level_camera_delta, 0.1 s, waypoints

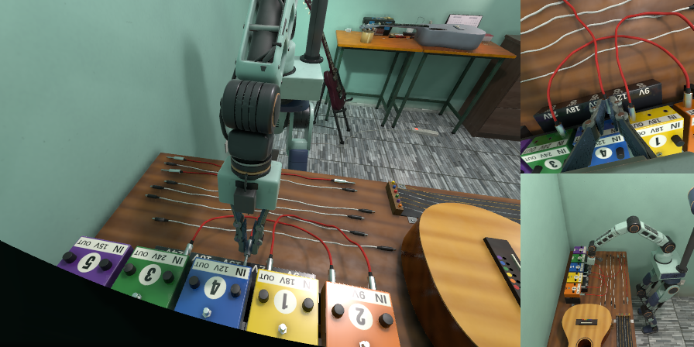R -16 438 261, -3 99 -15, 98 0 -18, 12. Base. Camera 545, 1 69 73, 100 -1 0

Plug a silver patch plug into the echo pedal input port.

R501500490501499500488 B500500500
